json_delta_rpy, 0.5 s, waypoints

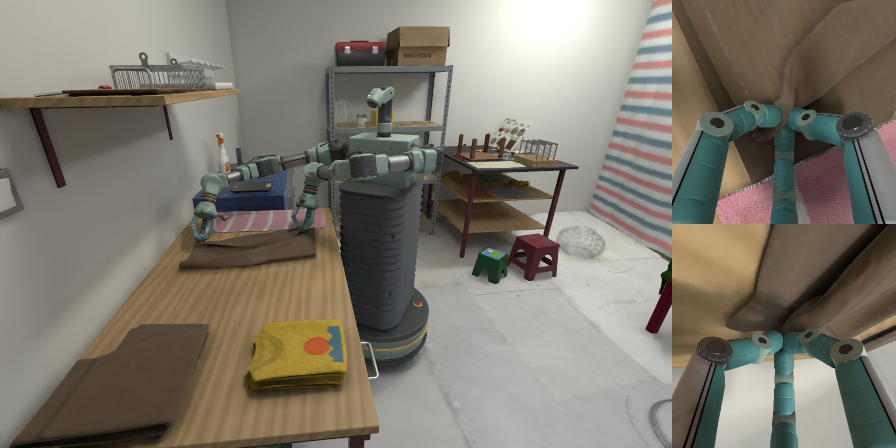R 662 -516 820, 60 23 -76, 47 67 57, 0, tips 0 -9 144, 6 3 142, -6 4 142. L 383 -223 813, 40 -4 -91, 63 -72 31, 3, tips 0 9 143, 10 -4 143, -7 -4 142. Base. Camera 1451 505 1379, -81 -43 -39, -46 89 -1

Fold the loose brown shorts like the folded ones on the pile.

{"right": {"position": {"x": -0.7, "y": -1.0, "z": 2.8}, "rotation": {"roll": -0.4, "pitch": 0.1, "yaw": 0.1}, "thumb": {"thumb_x": 0.0, "thumb_y": 10.9, "thumb_z": -5.8}, "index": {"index_x": -12.9, "index_y": -7.5, "index_z": -8.9}, "middle": {"middle_x": 13.5, "middle_y": -8.1, "middle_z": -8.8}}, "left": {"position": {"x": -3.0, "y": -0.6, "z": 2.1}, "rotation": {"roll": -0.1, "pitch": 0.1, "yaw": 0.4}, "grip": 0.00, "thumb": {"thumb_x": 0.0, "thumb_y": -12.0, "thumb_z": -6.5}, "index": {"index_x": -17.5, "index_y": 8.5, "index_z": -10.5}, "middle": {"middle_x": 15.0, "middle_y": 8.5, "middle_z": -10.5}}, "base": {"forward": -0.1, "left": -0.1, "turn_left": 0.0}}
